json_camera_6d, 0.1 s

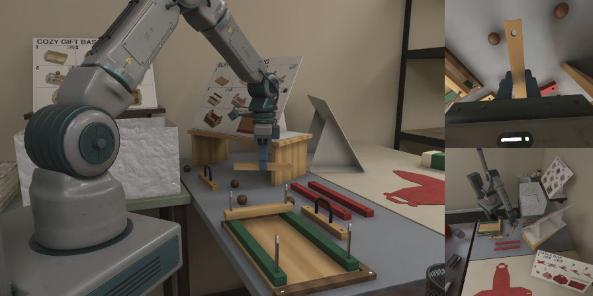R 119 48 997, 3 98 20, 17 -20 96, 21. Base. Camera 350, -2 -98 -20
{"arm": {"position": [0.119, 0.048, 0.997], "rotation": [-0.985, -0.007, 0.172, 0.170, -0.201, 0.965], "gripper": 0.021}, "base": [0.000, 0.000, 0.000]}

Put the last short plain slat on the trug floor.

{"arm": {"position": [0.122, 0.029, 0.950], "rotation": [-0.992, 0.003, 0.130, 0.127, -0.193, 0.973], "gripper": 0.000}, "base": [0.000, 0.000, 0.000]}
